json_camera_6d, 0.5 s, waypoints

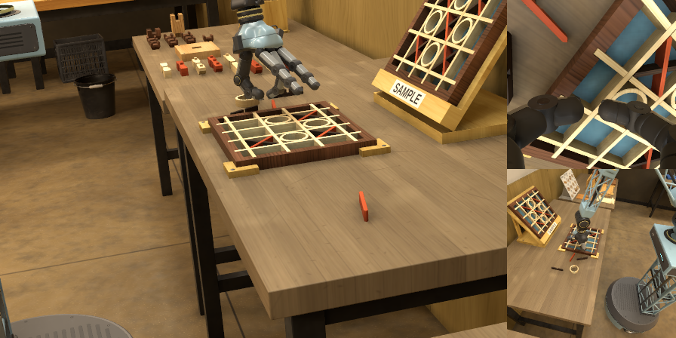R 29 -166 1788, 19 97 16, 72 -3 -69, 13, tips 0 -20 158, 30 125 157, 0 17 160, -30 124 157. Camera 508, -9 -94 -34
{"arm": {"position": [0.029, -0.166, 1.788], "rotation": [0.666, -0.249, 0.703, 0.721, -0.025, -0.693], "gripper": 0.013, "thumb": [0.000, -0.020, 0.158], "index": [0.030, 0.125, 0.157], "middle": [0.000, 0.017, 0.160], "ring": [-0.030, 0.124, 0.157]}}

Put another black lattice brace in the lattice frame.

{"arm": {"position": [-0.014, -0.166, 1.872], "rotation": [0.765, -0.280, 0.580, 0.615, 0.048, -0.787], "gripper": 0.013, "thumb": [0.000, -0.020, 0.158], "index": [0.030, 0.125, 0.157], "middle": [0.000, 0.018, 0.160], "ring": [-0.030, 0.125, 0.157]}}
